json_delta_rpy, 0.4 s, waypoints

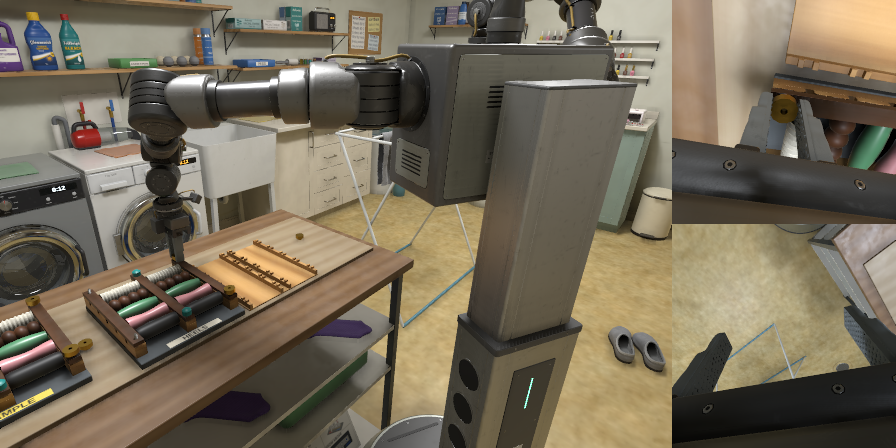R 339 -187 453, 0 0 -100, 0 100 0, 110. L 426 628 76, 0 0 -100, -91 -40 0, 23. Base. Camera -610 589 582, 85 -34 -40, -36 -93 1

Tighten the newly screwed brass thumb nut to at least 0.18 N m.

{"right": {"position": {"x": -0.3, "y": -0.7, "z": 0.0}}, "left": {"position": {"x": 0.4, "y": -1.3, "z": 0.8}, "rotation": {"roll": 0.2, "pitch": -0.1, "yaw": -19.5}, "grip": 0.35}, "base": {"forward": -0.1, "left": 0.0, "turn_left": 0.0}}
